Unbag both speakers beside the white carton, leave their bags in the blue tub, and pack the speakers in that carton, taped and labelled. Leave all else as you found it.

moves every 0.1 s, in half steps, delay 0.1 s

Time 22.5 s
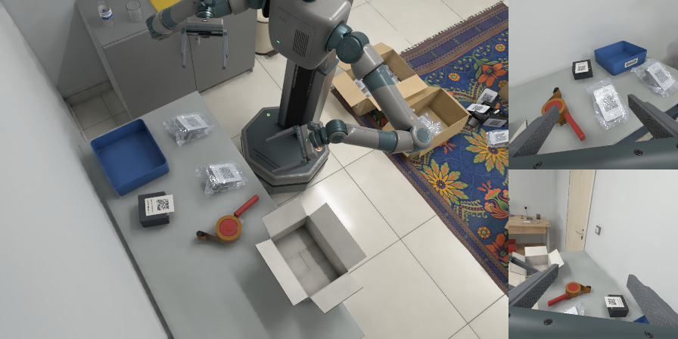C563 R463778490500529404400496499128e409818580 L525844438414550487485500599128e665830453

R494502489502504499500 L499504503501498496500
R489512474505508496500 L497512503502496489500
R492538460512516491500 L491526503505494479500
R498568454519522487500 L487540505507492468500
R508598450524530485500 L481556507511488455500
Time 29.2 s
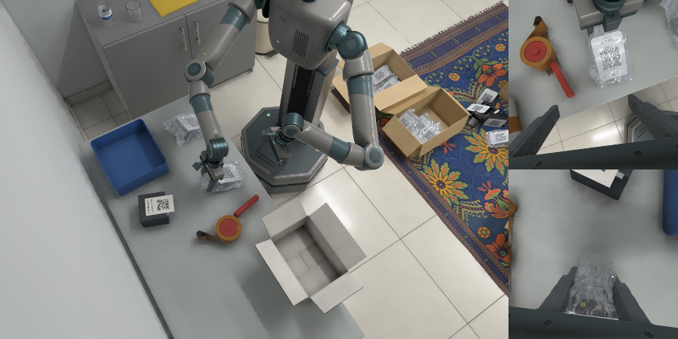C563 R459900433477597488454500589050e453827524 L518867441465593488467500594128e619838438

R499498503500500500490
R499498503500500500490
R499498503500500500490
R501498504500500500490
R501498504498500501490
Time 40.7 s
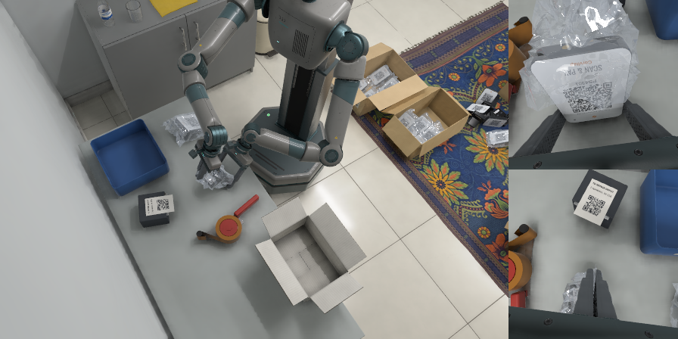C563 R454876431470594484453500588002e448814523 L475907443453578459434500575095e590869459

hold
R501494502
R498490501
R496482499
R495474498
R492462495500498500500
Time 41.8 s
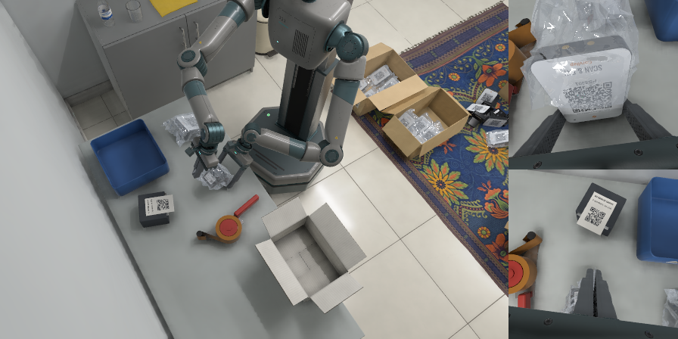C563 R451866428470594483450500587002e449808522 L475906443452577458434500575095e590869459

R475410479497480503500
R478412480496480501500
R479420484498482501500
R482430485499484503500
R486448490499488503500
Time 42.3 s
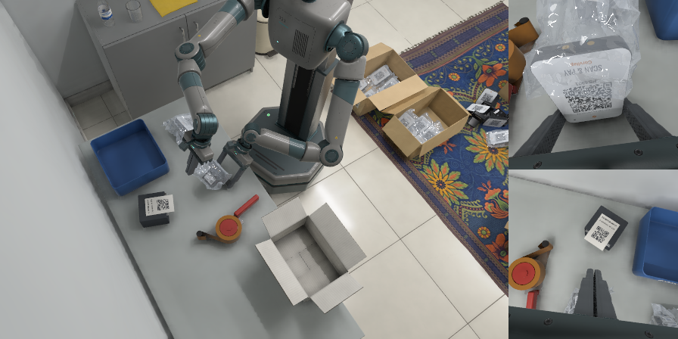C563 R446850424471593478439500580002e448798522 L475906443453578459434500575095e590869459

R492464495499490503500
hold
R498490501
hold
hold
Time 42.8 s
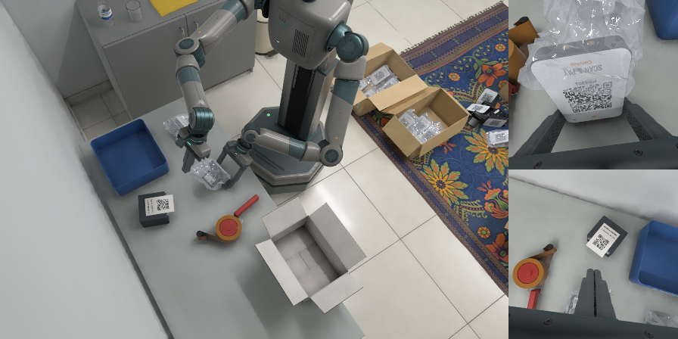C563 R444843422472593476434500575001e448794521 L475907443453578459434500575095e590869459

hold
hold
R499498504
hold
hold
R503500508500502500510
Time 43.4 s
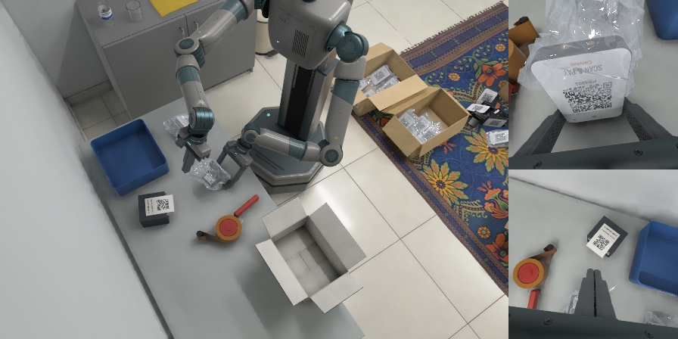C563 R444843422471593476434500575001e448794521 L475907443453578459434500575095e590869459

R509500512500504500540
R516504522501506497530
R522506532501508497540
R529508545501512497540
R536510551501514497540
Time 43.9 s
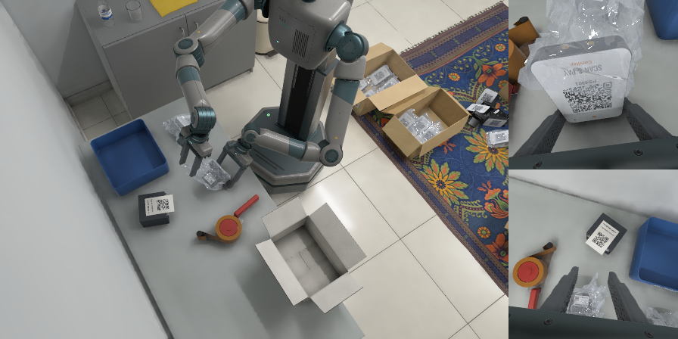C563 R446844424471593477436500577071e447795522 L475907443453578459434500575095e590869459

R536512553503516497536
R534510547503514497518
R526508537503512497500
R518504525
R510502516
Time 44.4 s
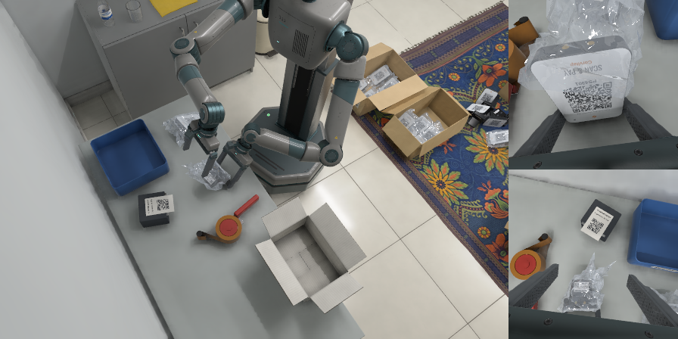C563 R453846433471594480444500583128e443797525 L475907443453578459434500575095e590869459

R505500509
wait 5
R501498504
hold
hold
R501504504
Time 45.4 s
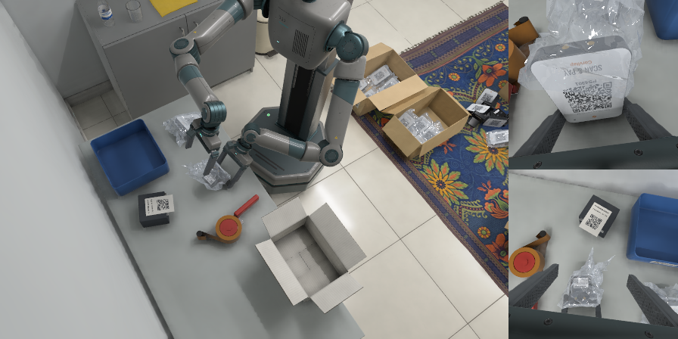C563 R454847435471594481445500584128e443798525 L475907443453578459434500575095e590869459

R499512503
R496526501
R493540498
R490558497
R489570493
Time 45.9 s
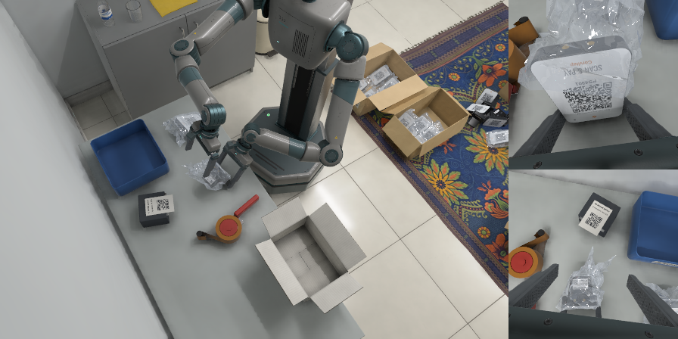C563 R453851434471594481445500584128e443800526 L475907443453578459434500575095e590869459

R487578494
R487580494
R488572496
R490564497
R493546498
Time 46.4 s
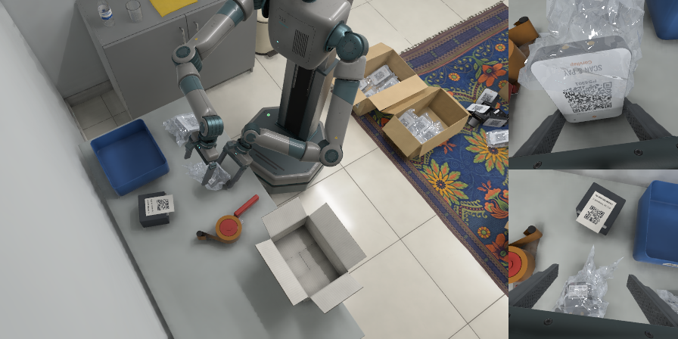C563 R451867433471594482445500584128e443808526 L475907443453578459434500575095e590869459

R496532499
hold
hold
hold
hold
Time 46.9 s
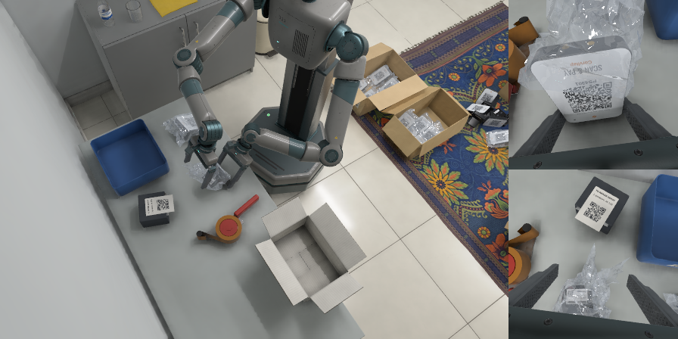C563 R450872432471594481445500584128e444811526 L475907443453578459434500575095e590869459

R499500503500502500460
R499498503500502500460
R501498504500500500460
R501498504500500500460
R501498504500500500460
R501498502500500500460
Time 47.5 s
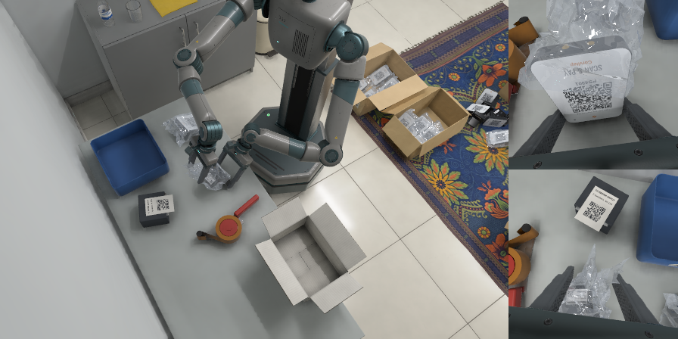C563 R450872432471594482446500584057e444812526 L475907443453578459434500575095e590869459

R501498502500500500490
R501498502500500500491
R501498504500500500464
hold
hold
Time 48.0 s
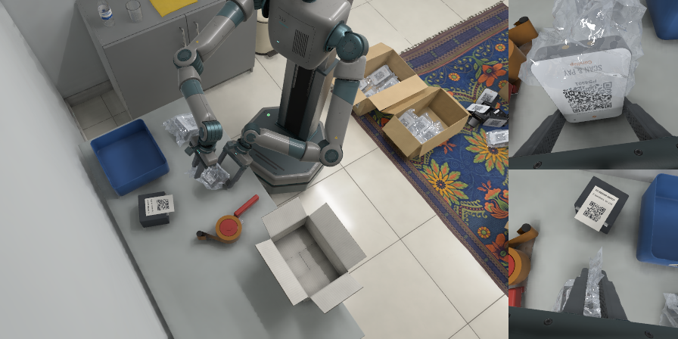C563 R450872432471594482446500584005e444811526 L475907443453578459434500575095e590869459

hold
hold
R499496503
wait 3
R501494502
R498490501
R495480498
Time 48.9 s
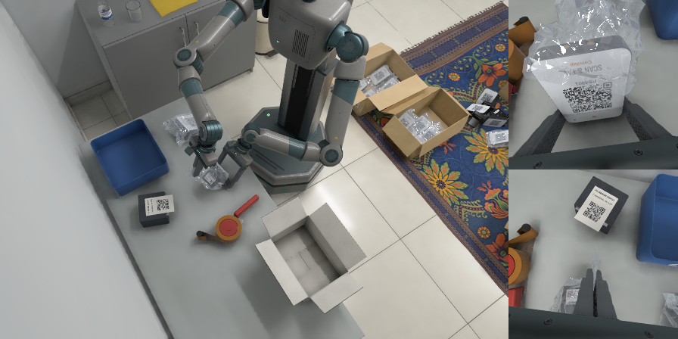C563 R450872432471594482446500584002e444811526 L475907443453578459434500575095e590869459

R492472496
R489462493
R486454490
R480448486498498501500
R477444483496496501500
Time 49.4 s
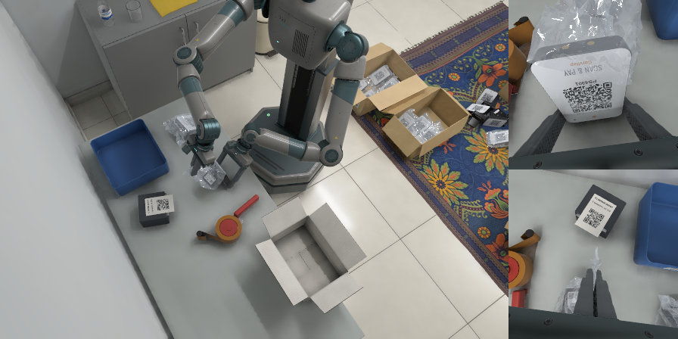C563 R448866430471594482446500584002e445808525 L475907443453578459434500575095e590869459

R471440479497494503500
R465440474496492506500
R462436471496490506500
R461436469494490506500
R464440471496490506500
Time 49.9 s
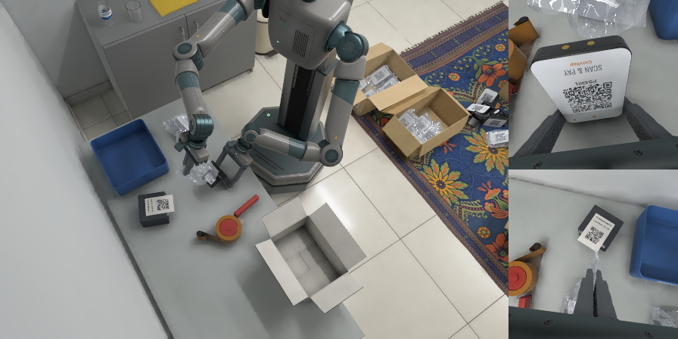C563 R441855425470593479442500581002e446801523 L475907443453578459434500575095e590869459

R468446476496492506500
R474458482
R483470489497496503500
R490482495
hold
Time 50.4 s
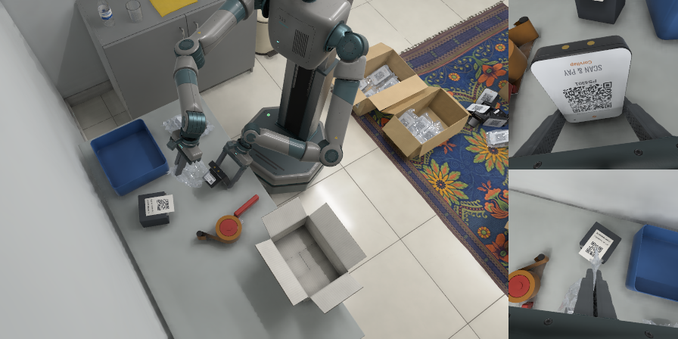C563 R436846420468592475438500578002e448795522 L475907443453578459434500575095e590869459

hold
hold
hold
R501498504
hold
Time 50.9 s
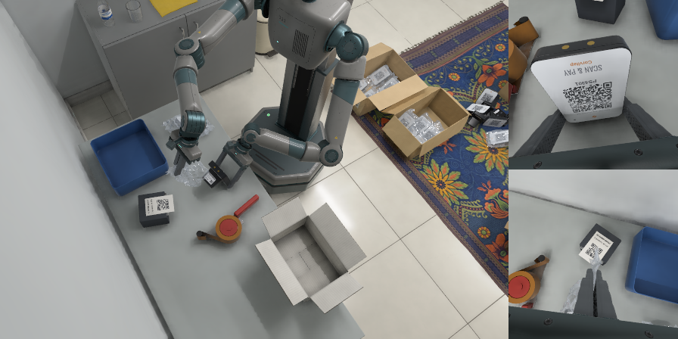C563 R435845420468591475438500578002e448794522 L475907443453578459434500575095e590869459

hold
hold
hold
hold
hold
hold
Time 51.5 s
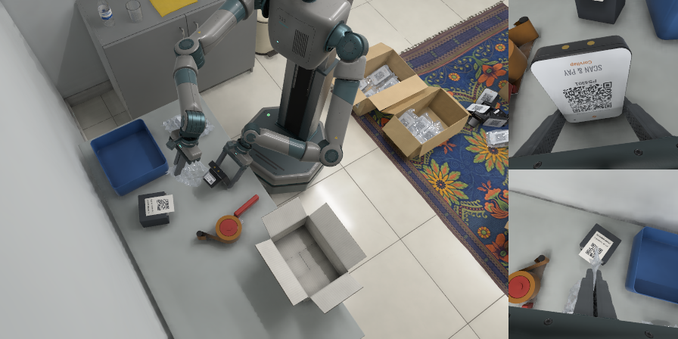C563 R435845420468591475438500578002e448794522 L475907443453578459434500575095e590869459

R491500510 L501490502
R479500518 L501482502
R454504538 L503462501500500500500
R431506555 L504446501501500497500
R407510572 L511428496505502492500
R391514582498502501500 L522418490512504485500
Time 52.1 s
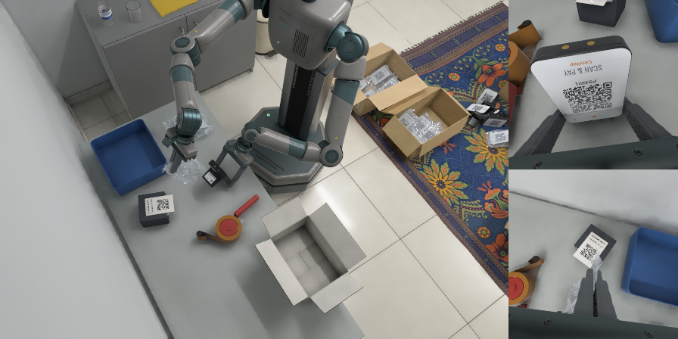C563 R430846424468591475438500578002e442795526 L476903443453578459434500575095e589867458

R383514587497504503500 L533414479517506477500
R379514589494508506500 L545412473523508470500
R377512589493510511500 L553410470526510465500
R379512589493512511500 L559410468529510462500e473396437
R383518583493512511500 L559408468529510462500e475376432
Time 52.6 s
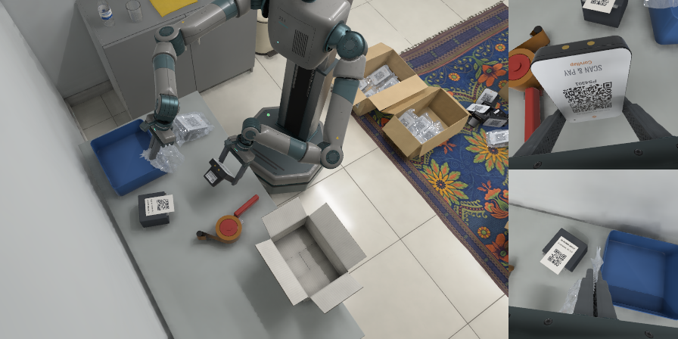C563 R407849440464590473440500580002e425799543 L482887439465589470437501578095e585855448

R393528575493512511500 L560408467528510460500e481358430
R413550559493510511500 L560406467529510462500e486352437
R435572543495508508500 L564406464529510462500e489352447
R458598526 L568410458528508464500e497358456
R476616509 L574420452523508470500e510364462
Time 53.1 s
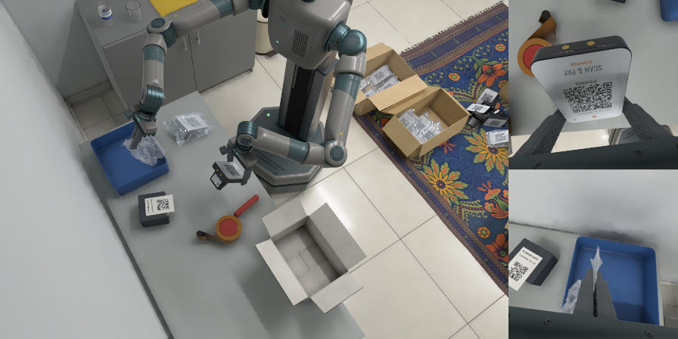C563 R387857453456586472446500584002e416804558 L493870432489599490444502583095e582829436

R482624498 L584436438518504479500e537380467
R484622491 L592452426512502485500e558394472
R476610485 L603468414e577420478
R470596481 L607478408
R467582480 L610484405500500500500
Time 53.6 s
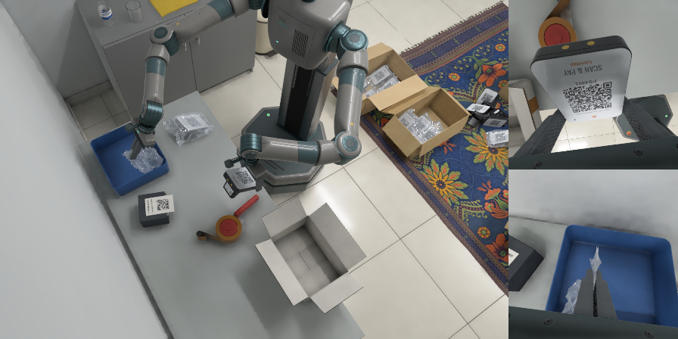C563 R381880453455585473447500585002e419816557 L509859419504600503447500585095e590806429

R465568481 L611488402
R471550485 L612488404
R479534489499500503540 L610488405
R488518496499500503540 L610488405
R496506499498500501540 L610486405
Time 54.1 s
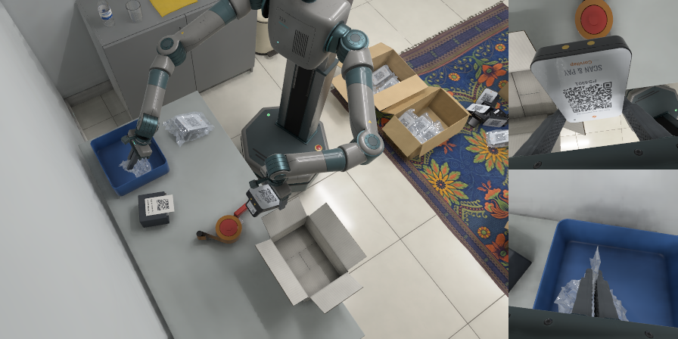C563 R375894449455585473447500585019e424822551 L531857400504600503447499585095e607802428

R499490504498500501528 L610486405
R504476505 L608488405
R506454506500500500500 L603494409
R512432509 L595504416
R517408511 L578524433
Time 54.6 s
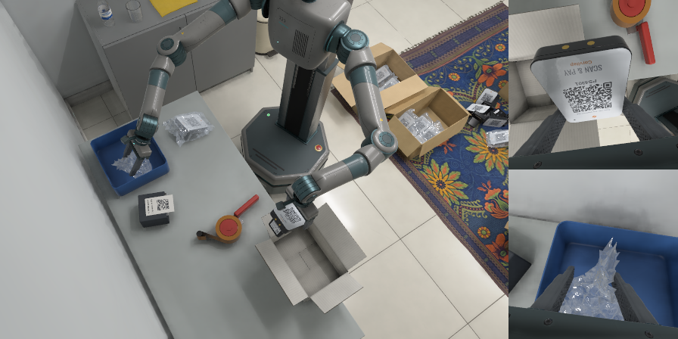C563 R375893449455585472447500585070e424821551 L552855380504600504447499585095e618800428

R518388515 L559546451
R519376517 L535566472
R521374518 L517574488
R519384517 L506566498
R516398515 L503548501
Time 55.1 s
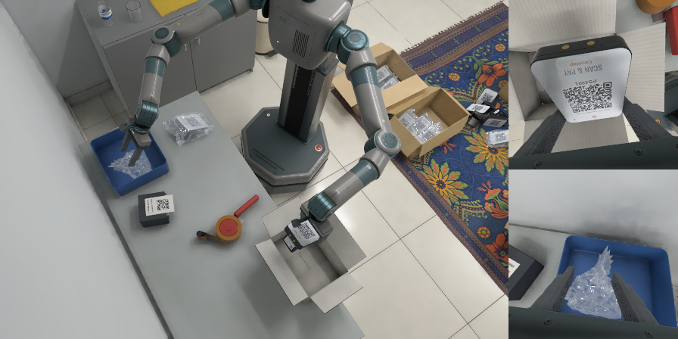C563 R378872451455585472447500585070e419812555 L563865370505600503447500585095e620803429

R513422512 L501526504
R510446509
R505468507
hold
L499496503
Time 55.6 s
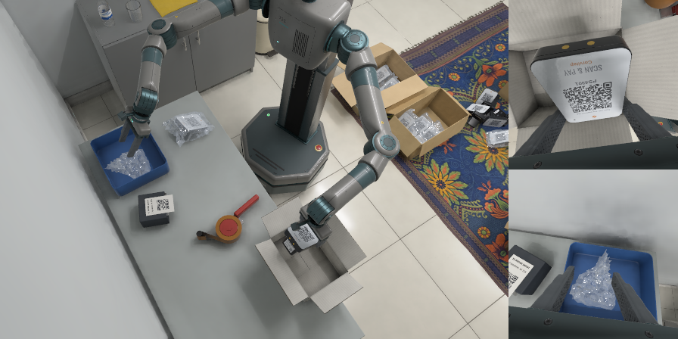C563 R381857452455585472447500585070e417804557 L564871370505600503447500585095e621806429

hold
R501498504
hold
hold
hold
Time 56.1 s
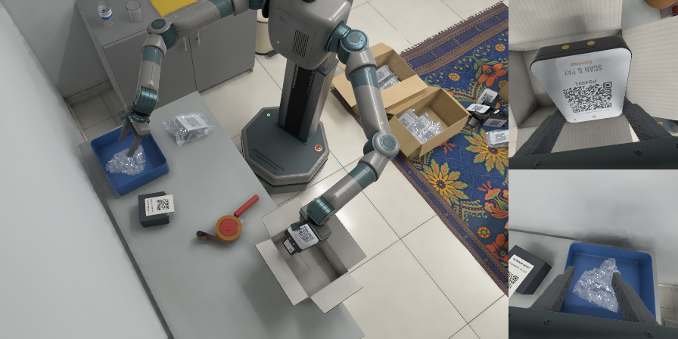C563 R381857453455585472447500585070e417804557 L564871370505600503447500585095e621806429

hold
hold
hold
hold
hold
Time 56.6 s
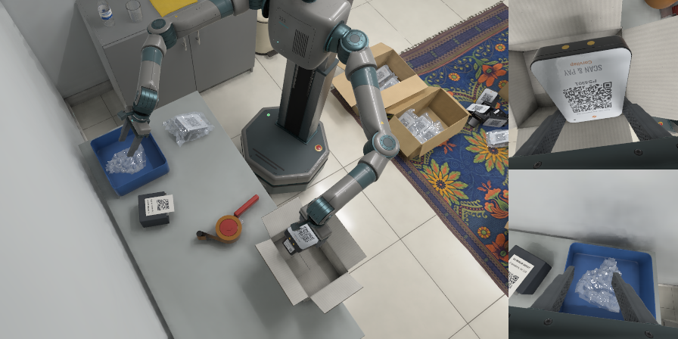C563 R381857452455585472447500585070e417804557 L564871370505600503447500585095e621806429

hold
hold
hold
hold
hold
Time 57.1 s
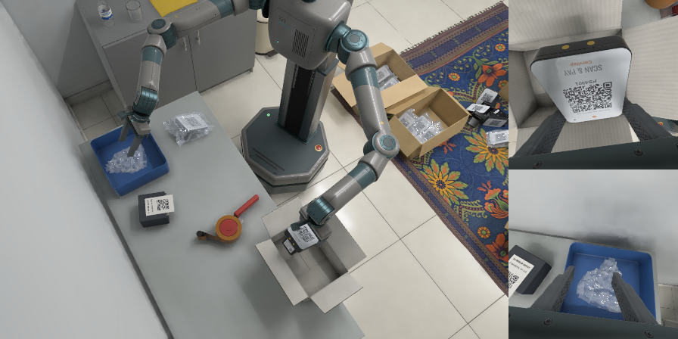C563 R381857452455585472447500585070e417804557 L564871370505600503447500585095e621806429

hold
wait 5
L499502504
L498512505
L498530505498502501500
L497546503
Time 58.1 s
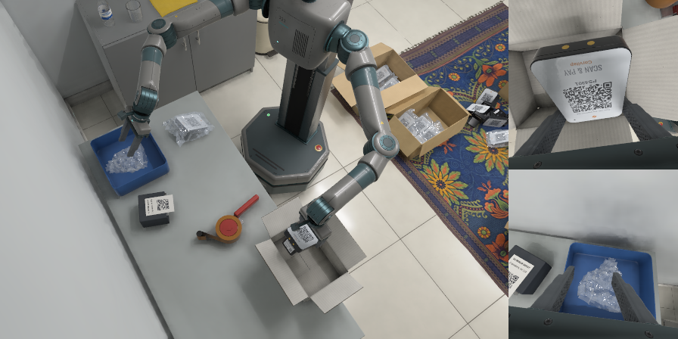C563 R381857453455585472447500585070e417804557 L564873370505600503447500585095e621806429

L497562503
L497574503
L497580503499500503500
L499582503
L501578502
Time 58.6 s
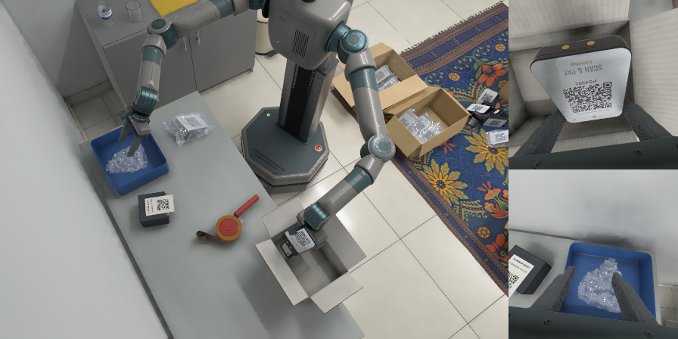C563 R381857452455585472447500585070e417804557 L563887370504600503448500585095e619812430

L501572504
L499562504
L499552504
L499540503
L501530502
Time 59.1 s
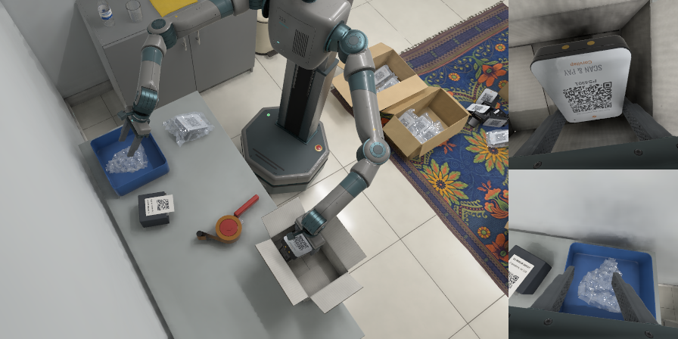C563 R381857452455585472447500585070e417804557 L563901370504600503448500585095e618818431

L499520503
L499512503500500500510
L499506504500500500506
hold
hold
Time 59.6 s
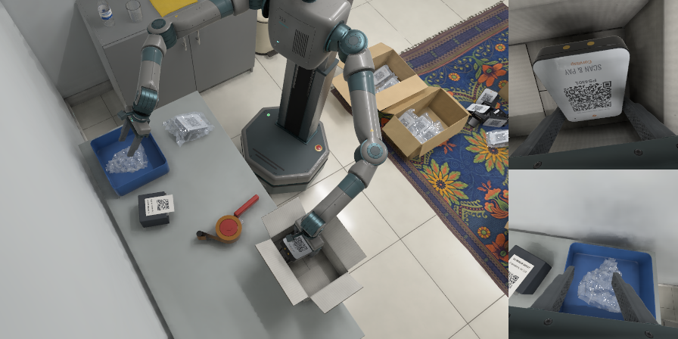C563 R381856453455585472447500585070e417804557 L563905370504600503448500585101e616821431

hold
hold
R509500512500500500503 L501488502
R519502523501498497509 L501474502
R539506543503496497500 L501450502
R557510562504494494510 L499426504
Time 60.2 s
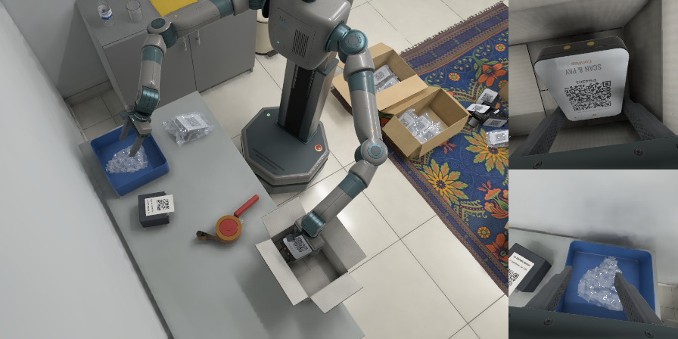C563 R383857454455585472447500585079e416804558 L563903370504600503448500585101e616820431

R579516582505494492500 L499402504
R592520596507492489510 L500386506
R601522604507492489500 L499376504
R605522607507492489509 L501370504
R605524607509492488500 L499366504
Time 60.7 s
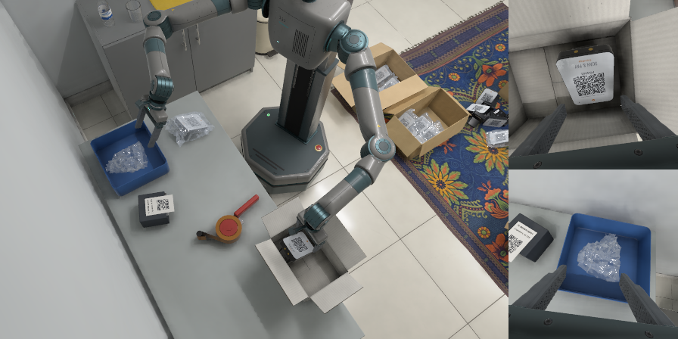C563 R399860470461588473443500582109e411807571 L563884370504600502448500585101e620813430

R605524609509490488510 L495366510500500500503
R605524609510490488500e486514556 L486380526497500503500
R605524607509490488507e488508553 L475400548496500506503
R598520600509492488500e491510546 L459430574493500509500
R588518589509494488503e494510536 L443454595492500513503
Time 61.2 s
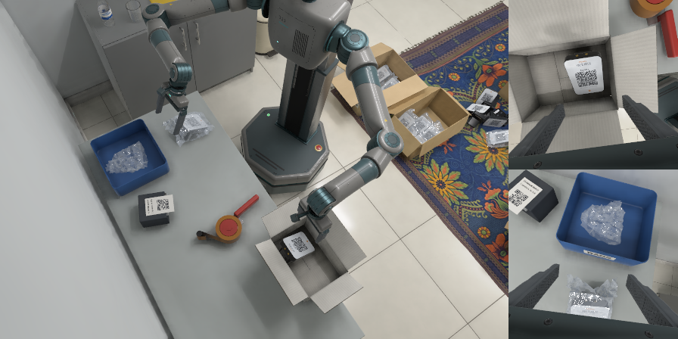C563 R419865490469592475437500578125e407810584 L560860374502600500448500585107e623803429

R568514571507496491500 L432472612491500516500
R548510551506496494500 L427484622492500518504
R528506530 L423490628492500518500e524508506
L421490629490500519504
L422490631490500521500
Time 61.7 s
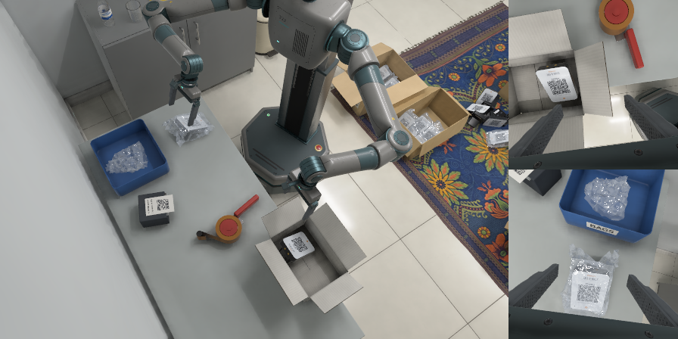C563 R431868502474594478435500576128e406812590 L547856396491599493447501585119e631803431

L422488631490500521503
L422488631490500521500
L422490631490502521504
L422490631490502521500
L422490631492502518500
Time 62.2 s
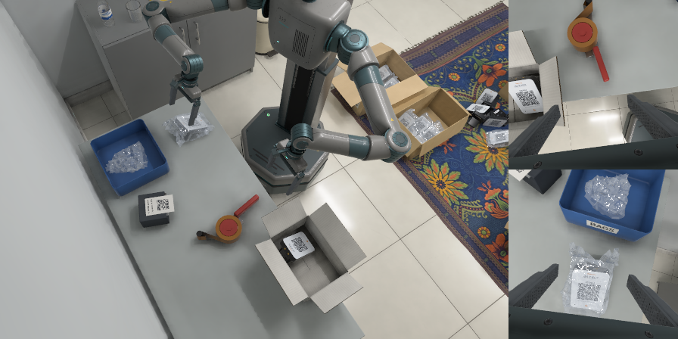C563 R431868502474594478435500576128e406812590 L532854421478596485447501585125e631805431

L424492630493500515500e429512487
L426498629494500513500e414512486
L428506628495500510500
L428512628
L428518628
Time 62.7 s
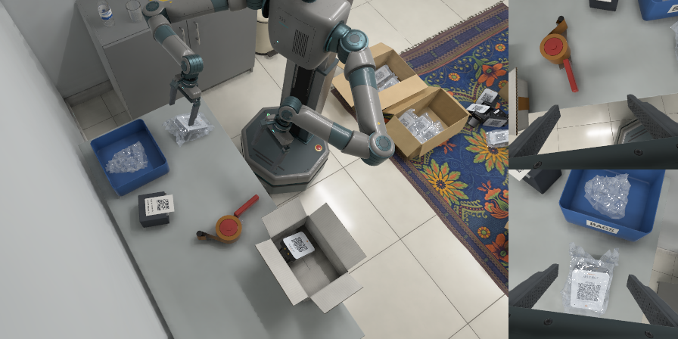C563 R431868502474594478435500576128e406812590 L517853446469593480447501585125e617807429

L428522630
L430524630
L430524630
L432524629e353526530
L430522630e353504534
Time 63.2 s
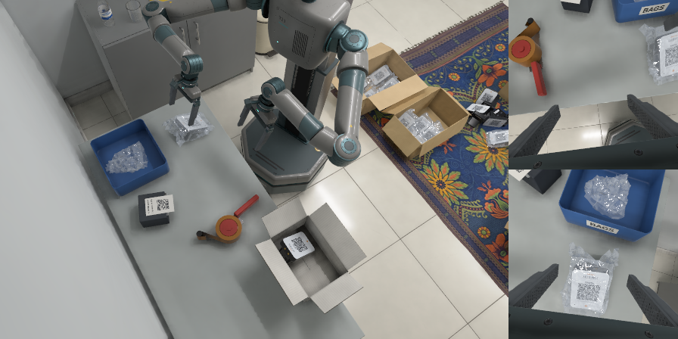C563 R431868502474594478435500576128e406812590 L502858471469593480447501585125e589813430

L432524629e352488543
L430524630e353488551
L432524629e357474556
L433522626501502502500e366480564
L438522616e379492570
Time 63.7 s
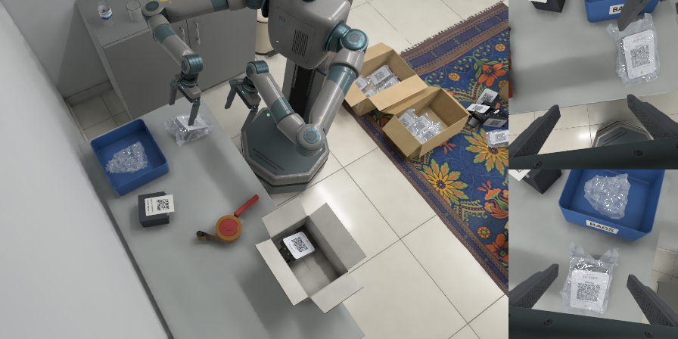C563 R431868502474594478435500576128e406812590 L488863496469593480447501585125e559812439

L445518605e397504567
L459514581e424502553
L472510559e445492541
L486504533e471490521
Le488492509
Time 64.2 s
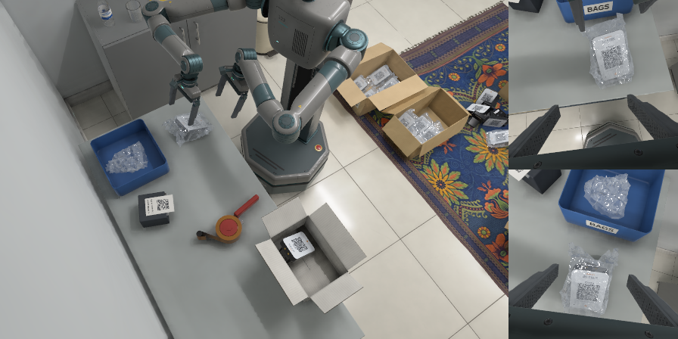C563 R431868503474594478435500576128e406812590 L478867514468593480448501585125e538810452

hold
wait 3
L504500499
R506498498 L506500498
hold
hold
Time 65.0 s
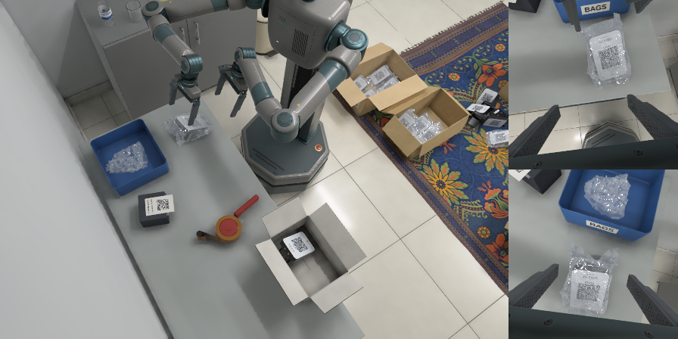C563 R431868502474594478435500576128e406812590 L478867515468593480448500585125e537809453

hold
hold
R502504499
R500516500
R499534496501500497500
R497554492504500494500
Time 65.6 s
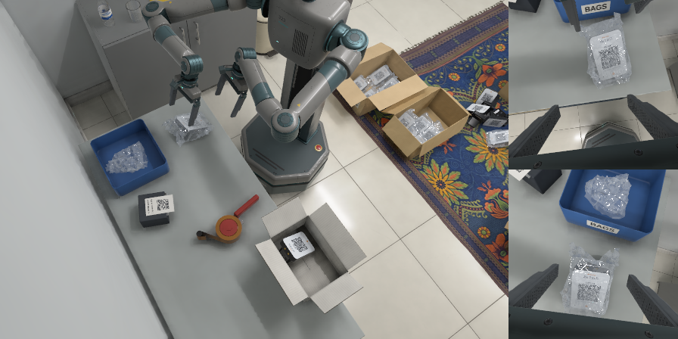C563 R431869502474594478435500576128e406813590 L478867515468593480448500585125e537809452

R495574491506498494500
R491588488506498494500
R491594488506498494500
R489590487504498494500e512538491
R486580486e511532490
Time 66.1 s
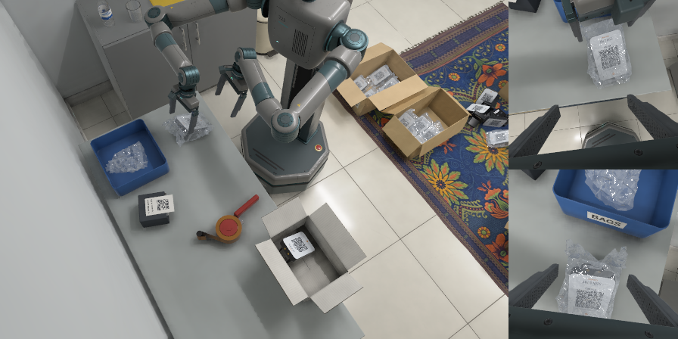C563 R429883500479596481434500575128e408820589 L478867514468593480448500585125e537809452

R486568484501500497500
R482554481
R480540480
R478528480
R479516482
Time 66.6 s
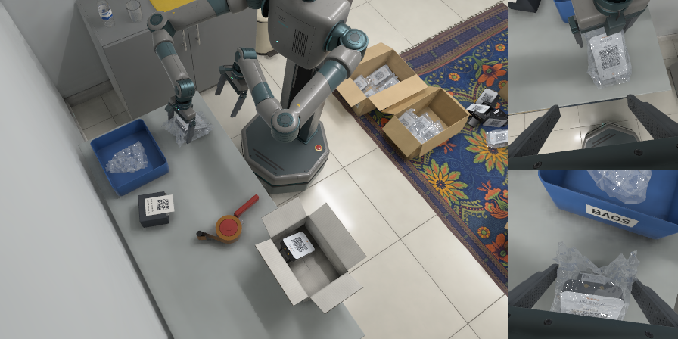C563 R426897497481597483434500575128e410825588 L478867515468593480448500585125e537809452

R484508485
R490502489
hold
hold
R502498499
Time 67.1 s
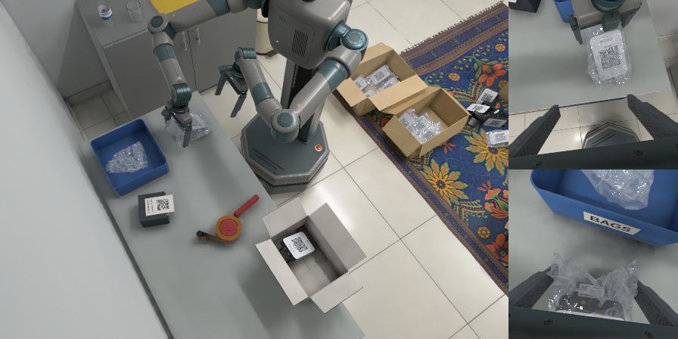C563 R422900494481597483434500575128e410826586 L478867515468593480448500585125e537809452

hold
hold
R503498501500500500460
R503498501500500500460
R504498501500500500460
R504498501500500500490
